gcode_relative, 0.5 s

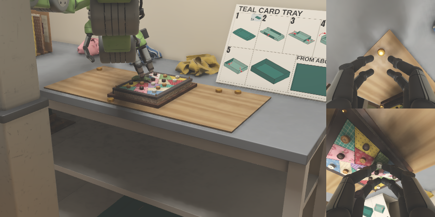R 525 45 71, 26 -22 -94, 65 76 0, 10, tips 18 -16 147, 18 11 146, -18 7 146, -18 -6 146. L 602 322 58, -11 -11 -99, 70 -71 0, 31, tips 18 23 147, 18 -23 147, -18 -24 146, -18 24 146. Base. Camera -604 -762 476, 78 51 -37, 55 -84 0

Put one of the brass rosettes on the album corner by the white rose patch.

T1 G91 G1 X0.8 Y2.6 Z-1.7 A-1.6 B0.3 C-1.5 S0.0
T2 G91 G1 X-1.2 Y-1.3 Z-5.0 A0.0 B0.0 C0.0 S31.2
